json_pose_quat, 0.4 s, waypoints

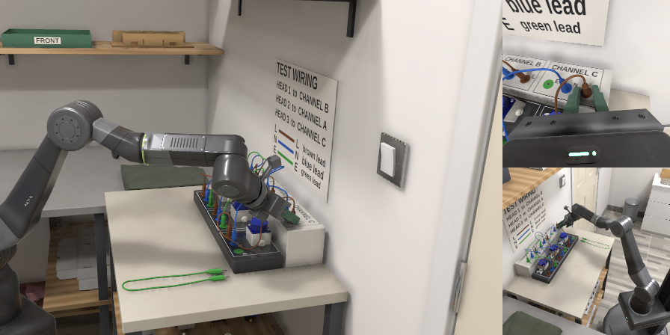R 532 -601 116, 77 -22 -60, -27 -96 0, 24. Base. Camera -481 -1269 636, 75 59 -31, 63 -78 4
{"arm": {"position": [0.532, -0.601, 0.116], "rotation": [0.061, 0.885, -0.123, 0.444], "gripper": 0.024}, "base": [0.000, 0.000, 0.000]}

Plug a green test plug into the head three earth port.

{"arm": {"position": [0.512, -0.591, 0.136], "rotation": [0.062, 0.885, -0.122, 0.446]}}
